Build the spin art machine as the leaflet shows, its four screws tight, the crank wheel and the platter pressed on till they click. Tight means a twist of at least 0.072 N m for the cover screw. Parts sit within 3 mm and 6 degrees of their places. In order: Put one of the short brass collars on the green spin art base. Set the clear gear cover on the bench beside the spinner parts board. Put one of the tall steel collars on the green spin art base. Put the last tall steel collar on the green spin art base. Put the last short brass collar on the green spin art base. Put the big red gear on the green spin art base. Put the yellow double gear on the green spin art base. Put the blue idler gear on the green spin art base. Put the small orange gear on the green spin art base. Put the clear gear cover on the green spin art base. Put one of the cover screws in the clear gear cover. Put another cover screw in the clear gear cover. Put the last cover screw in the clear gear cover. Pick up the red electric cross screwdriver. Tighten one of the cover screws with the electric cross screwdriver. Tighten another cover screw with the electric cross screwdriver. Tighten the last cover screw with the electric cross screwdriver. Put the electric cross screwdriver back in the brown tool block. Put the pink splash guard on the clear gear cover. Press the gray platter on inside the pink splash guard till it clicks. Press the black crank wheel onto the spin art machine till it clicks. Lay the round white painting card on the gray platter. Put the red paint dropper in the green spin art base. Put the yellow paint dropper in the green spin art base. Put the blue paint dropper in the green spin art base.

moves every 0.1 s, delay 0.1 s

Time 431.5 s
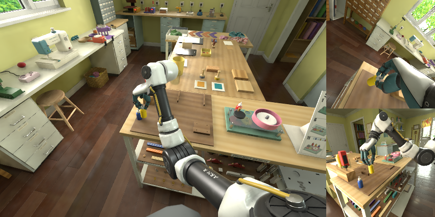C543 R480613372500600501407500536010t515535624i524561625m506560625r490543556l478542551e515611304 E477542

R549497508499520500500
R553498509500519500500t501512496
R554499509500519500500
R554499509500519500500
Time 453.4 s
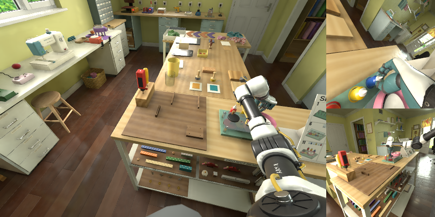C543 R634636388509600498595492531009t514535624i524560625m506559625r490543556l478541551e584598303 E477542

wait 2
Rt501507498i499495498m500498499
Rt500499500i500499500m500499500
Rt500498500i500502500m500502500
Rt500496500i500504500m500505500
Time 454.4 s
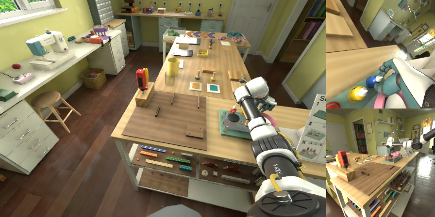C543 R634637388509600498595492531027t514526624i524568626m506568625r490540558l478540554e584598302 E477542

hold
Rr500500502l501499504
Rr500500502l500500502
Rr500500502
Rr500500502l500500501
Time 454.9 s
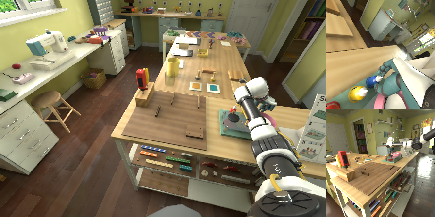C543 R634637388509600498595492531027t515526624i524568626m506568625r490540564l478539559e584599302 E477542

R499495499r500500502
R499481499
R497466498
R485463497500498500500
R471470496500495500500
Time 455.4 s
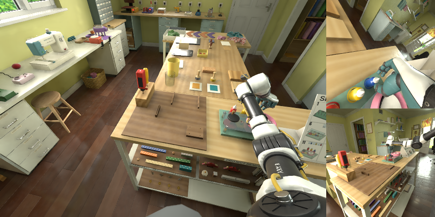C543 R633630388509600498595492531027t515526624i524568626m506568625r490540566l478539560e585597303 E477542

R458479496500493500500
R452484497499492500500
R449488497499491500500
R448489497500491500500
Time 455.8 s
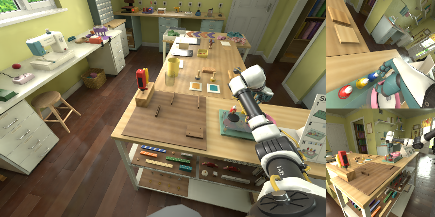C543 R618621388509600499592492539027t515526624i524568626m506568625r490540566l478539560e586599301 E477542

R447489497500491501500
R448488497499491501500
R449487498500491500500
R449488498500491500500
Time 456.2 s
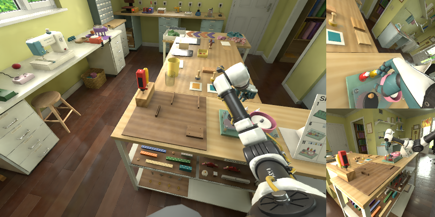C543 R597616387509600500586492551027t515526624i524568626m506568625r490540566l478539560e578605301 E477542

R449488497500491500500
R449488497500491501500
R449488497500491501500
R449488497499491500500
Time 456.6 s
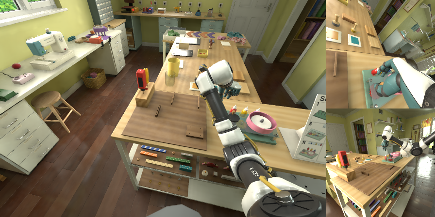C543 R576612386509600502579492561027t515526624i524568626m506568625r490540566l478539560e563611305 E477542

R449488497499491500500
R453488497500491500500
R470492497
R489496498
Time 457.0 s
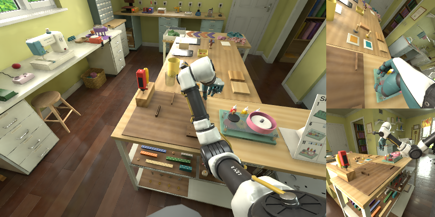C543 R556608386509600502570492571027t515526624i524568626m506568625r490540566l478539560e545613307 E477542

hold
hold
hold
R498498498t500494500i500506500m500506500
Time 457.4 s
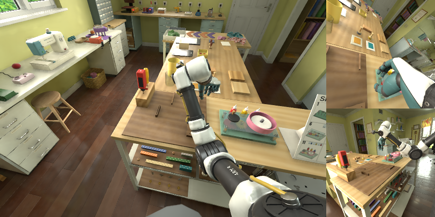C543 R553607386509600502569492572027t515526624i524568626m506568625r490540566l478539560e542613307 E477542

Rt500482500i500518500m500518500
Rt500472500i500528500m500525501
Rt500470499i500530499m500530500
Rt500479498i500520498m500521499
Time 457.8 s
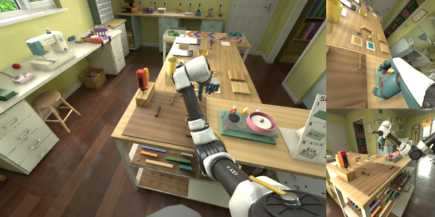C543 R553607386509600502569492572062t515509625i524586626m506585626r490540566l478539560e542613307 E477542

hold
hold
hold
hold
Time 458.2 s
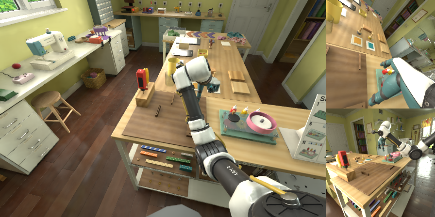C543 R553607386509600502569492572096t515488623i524605625m506606625r490540566l478539560e542613307 E477542

hold
hold
hold
hold
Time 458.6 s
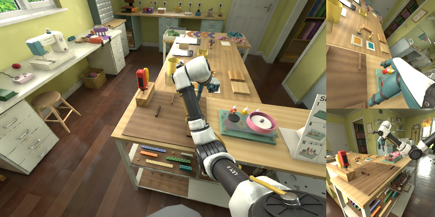C543 R553607386509600502569492572096t515488623i524605625m506606625r490540566l478539560e542613307 E477542

hold
hold
hold
hold
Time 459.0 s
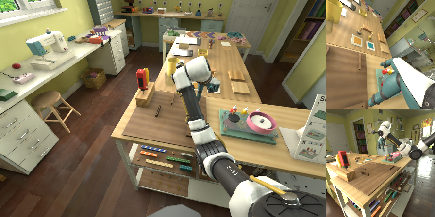C543 R553607386509600502569492572096t515488623i524605625m506606625r490540566l478539560e542613307 E477542

done
